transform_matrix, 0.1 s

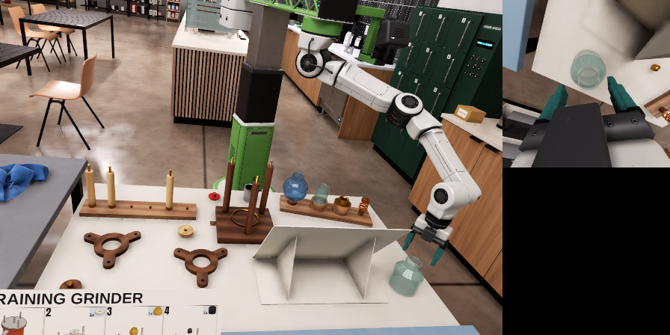R 924 158 155, 0 0 -100, -91 -42 0, 78. Base. Camera 1431 -754 818, -79 41 -47, 38 91 15
matrix: 0.419 -0.908 -0.001 0.924 -0.908 -0.419 -0.004 0.158 0.003 0.002 -1.000 0.155; gripper: 0.078
base: 0.000 0.000 0.000

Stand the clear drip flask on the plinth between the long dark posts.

matrix: 0.419 -0.908 0.001 0.919 -0.908 -0.419 0.005 0.158 -0.004 -0.003 -1.000 0.133
